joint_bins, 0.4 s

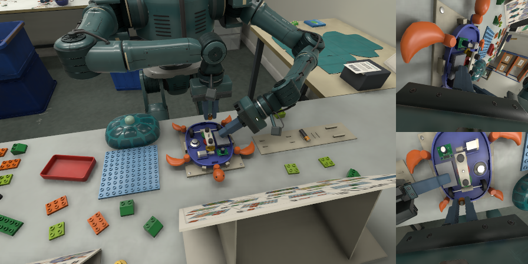R joints 90 14 -91 100 -91 89 -88, 394 16 885, 0 0 -100, -9 -100 0, 15. L joints 58 43 -71 97 113 -54 29, 450 40 851, -7 -82 -57, -5 -57 82, 0. Torso joints 327. Base. Camera 874 -155 1316, -68 19 -71, 28 96 -2

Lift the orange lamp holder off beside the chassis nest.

120 113 116 153 116 118 169 0 128 128 128 128 128 128 128 0 129 128 128 128
